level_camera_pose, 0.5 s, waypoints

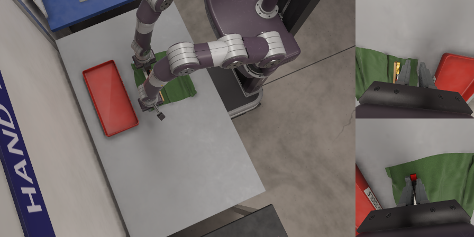R -164 1436 569, -1 100 0, 92 1 38, 12. L -129 1403 367, 0 100 0, -92 0 -39, 24. Base. Camera 1462, -1 98 22, 100 1 0
R459859392499600500592501538012 L468851342500600500408500461024 B500500500

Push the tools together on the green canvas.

R459859392499600500592501539027
